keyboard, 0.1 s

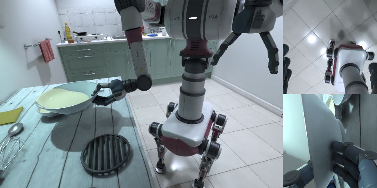R -224 315 611, -96 27 -1, 27 96 2, 5, tips 0 -10 144, 23 11 147, 0 13 147, -23 11 147. L 295 136 442, 0 100 0, -85 0 53, 126, tips 0 76 145, 23 -74 147, 0 -74 147, -23 -74 147. Camera 1210, -2 45 89, 100 5 0

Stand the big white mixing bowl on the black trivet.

R> d14 s13 q2 x5
